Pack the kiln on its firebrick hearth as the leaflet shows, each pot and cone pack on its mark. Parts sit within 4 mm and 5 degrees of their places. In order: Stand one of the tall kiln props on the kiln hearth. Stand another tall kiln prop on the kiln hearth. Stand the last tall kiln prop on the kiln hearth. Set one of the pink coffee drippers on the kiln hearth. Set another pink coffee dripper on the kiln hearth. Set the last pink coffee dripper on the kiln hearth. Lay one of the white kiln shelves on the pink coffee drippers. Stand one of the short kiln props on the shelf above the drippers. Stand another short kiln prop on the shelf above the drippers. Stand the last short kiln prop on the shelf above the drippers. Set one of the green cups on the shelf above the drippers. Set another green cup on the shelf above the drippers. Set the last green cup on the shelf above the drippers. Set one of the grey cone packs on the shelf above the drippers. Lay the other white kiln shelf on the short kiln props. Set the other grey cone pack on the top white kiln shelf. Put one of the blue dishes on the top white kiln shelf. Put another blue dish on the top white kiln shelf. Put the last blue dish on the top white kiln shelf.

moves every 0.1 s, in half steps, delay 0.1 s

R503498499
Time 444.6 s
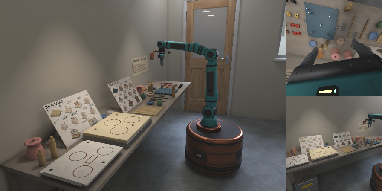C516 R550580826500600500500500400110

R497504503
R490512508
R478528521500504500500
R466542531500508500500
R454558543500516500500
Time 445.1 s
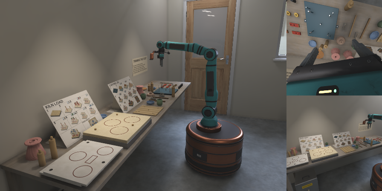C516 R548582827500600500499500400110

R445572554500524500460
R437582561500532500460
R430590567502536501460
R428592566502538501500
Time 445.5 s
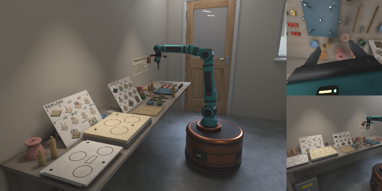C516 R539593836500600500487500401080

R429592564502538501500
R439590558502534501500
R447586549502528501500
R465580534501520503500
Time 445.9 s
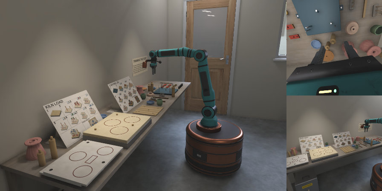C516 R527609847501600500466500406062

R478570521499512502500
R491558509
R497544501500502500500
R501528498
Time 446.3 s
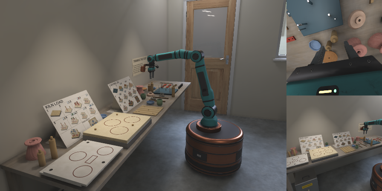C516 R522622852500600500457500410062

hold
hold
hold
hold
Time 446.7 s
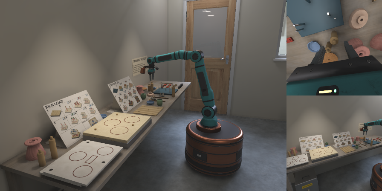C516 R522626852500600500457500410062

hold
hold
R503494497
R504494495
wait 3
R500508500
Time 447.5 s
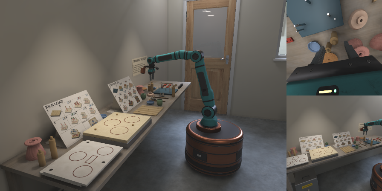C516 R522626852500600500457500410062

R500518500
R502536501
R503546499
R503556499
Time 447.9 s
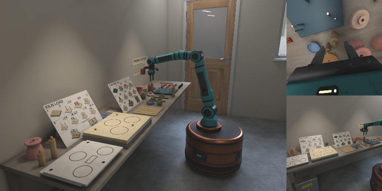C516 R522630852500600500457500410062

R501562498
R501558498
R501552498
R501538498
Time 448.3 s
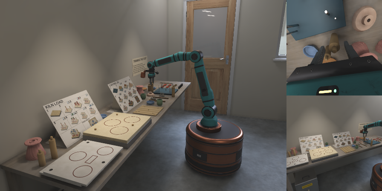C516 R522640852500600500457500410062

R503528499
R503516499
hold
hold
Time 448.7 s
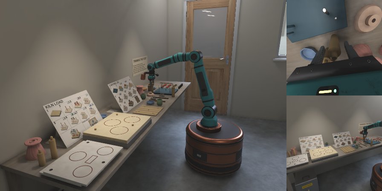C516 R522645852500600500457500410062

R501496498
R501496498502500501460
R501496498502500501460
R501496498502500501460
R501496498500500500462
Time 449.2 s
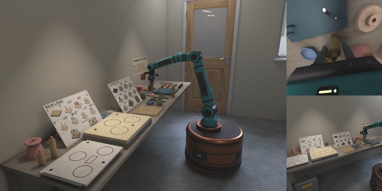C516 R522645852500600500457500410038

hold
hold
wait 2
R503484499
R502468496
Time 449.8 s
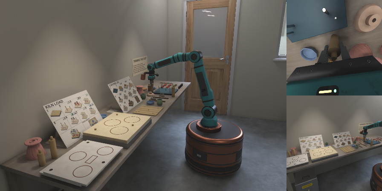C516 R522645852500600500457500410033

R502446490
R503432479
R504428458
R507430435
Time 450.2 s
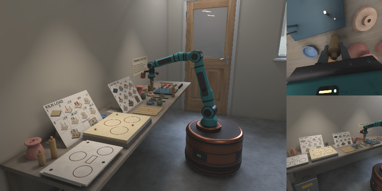C516 R522639851500600500457500410033

R519432414
R534436401
R555440402
R572446410
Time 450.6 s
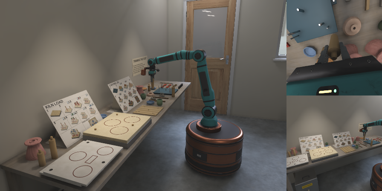C516 R524628839500600501457501410033

R579454422
R576458434
R567464445500502500500
R556470455
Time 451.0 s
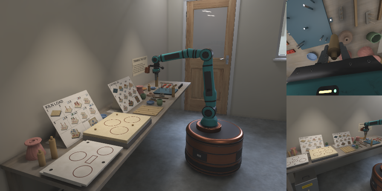C516 R536620825500600500457500410033

R543478464
R531484475
R518488484
R510492493
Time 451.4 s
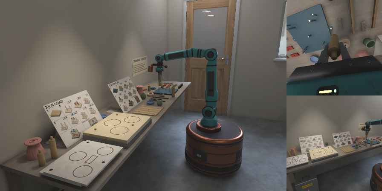C516 R544616818500600501456500410033

hold
hold
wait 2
B501501500
B502504500
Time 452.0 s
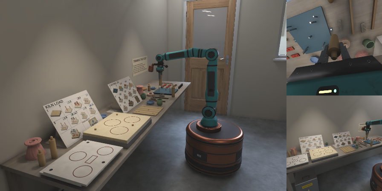C516 R545616818500600500456500410033

B505509500
B508515500
B511521500
B514526500
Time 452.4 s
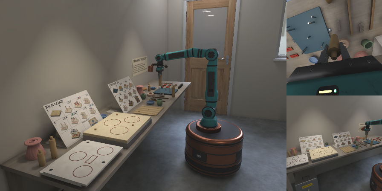C516 R543616815500600500456500410033

B516530500
B519534500
B521539500
B524544500
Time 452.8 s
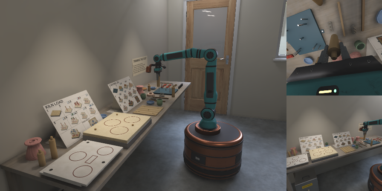C516 R537616803500600500456500410033

B526548500
B528552500
B530555500
B531558500
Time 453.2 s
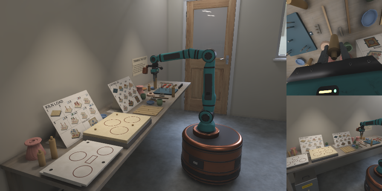C516 R526616784500600500456500410033

B533561500
B534564499
B536566499
B537568500
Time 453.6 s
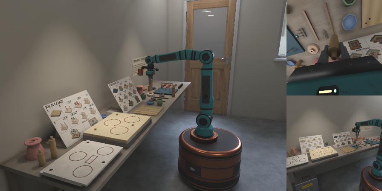C516 R513616760500600500456500410033

B537569500
B538570500
B538570500
B538571500
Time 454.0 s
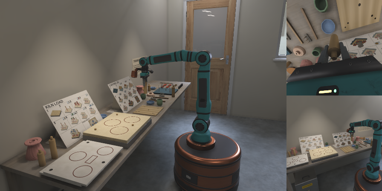C516 R498616733500600500456500410033

B538571500
B538570500
B537569500
B536568500
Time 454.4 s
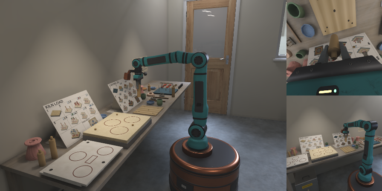C516 R483616704500600500456500410033

B536566500
B535564500
B534561500
B532559500
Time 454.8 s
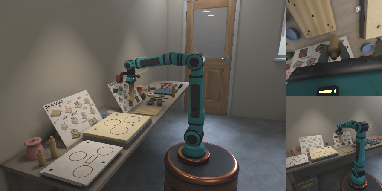C516 R468616678500600501456500410033

B530555500
B528552500
B526548500
B523544500
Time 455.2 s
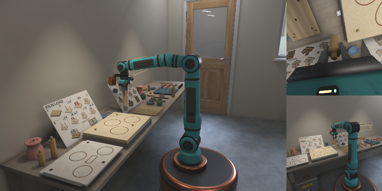C516 R456616655500600501456500410033

B521540499
B519535499
B517531500
B514526501
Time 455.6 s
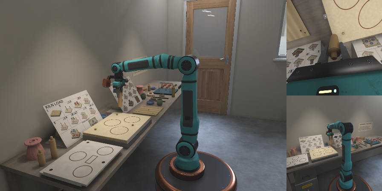C516 R447616639500600501456500410033

B511521500
B508515500
B505510500
hold
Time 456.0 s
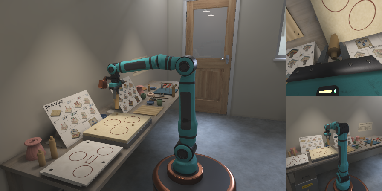C516 R442616630500600501456500410033

hold
hold
hold
hold
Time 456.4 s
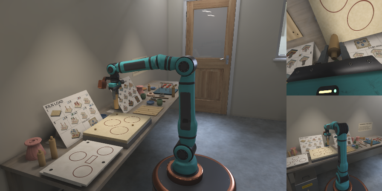C516 R442616629500600500456500410033

R501508503
R502522505
R501536507
R500542504
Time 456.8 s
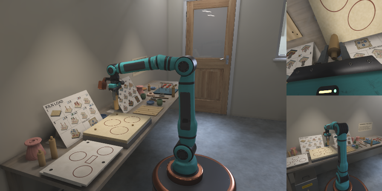C516 R441618630500600500456500410033

R501542503
R502540501
R503534499
R501528498
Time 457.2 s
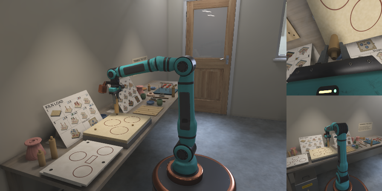C516 R441626630500600500456500410033

R501522498
R501516498
R503508499
R503504499500500500518
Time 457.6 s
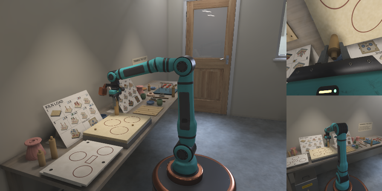C516 R441630630500600500456500410033

hold
hold
hold
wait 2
R501482498
